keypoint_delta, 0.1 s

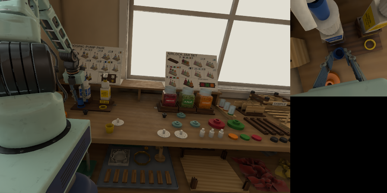R -388 352 843, 0 96 30, 100 -1 3, 40. Base. Camera 1289, 3 35 94, 100 -8 0

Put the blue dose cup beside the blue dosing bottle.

R501504501539499501461499499 B500500500
